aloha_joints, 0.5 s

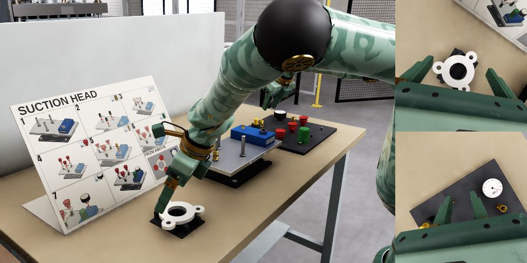R joints 61 45 -55 95 75 -105 -83, 591 -316 88, 41 -18 -90, -41 -91 -1, 36. L joints -51 122 27 108 -128 47 64, 514 401 74, 41 11 -91, 26 -97 -1, 110. Torso joints 313. Base. Camera 75 951 482, 52 -78 -35, -83 -56 0
[-0.891, 2.131, 0.471, 1.889, -2.239, 0.829, 1.119, 1.00, 1.070, 0.783, -0.959, 1.662, 1.305, -1.833, -1.450, 0.33, 0.313, 0.000, 0.000, 0.000]

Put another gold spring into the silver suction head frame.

[-0.891, 2.131, 0.470, 1.891, -2.240, 0.830, 1.120, 1.00, 1.107, 0.677, -0.991, 1.615, 1.292, -1.886, -1.384, 0.33, 0.313, 0.000, 0.000, 0.000]
